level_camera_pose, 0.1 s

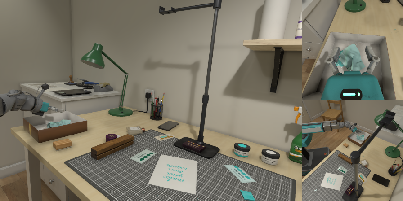R -448 255 872, 49 38 78, 85 -1 -53, 61. Camera 358, 1 20 98, 100 -6 0
R388564468549538578585499447061

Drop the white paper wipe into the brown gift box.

hold
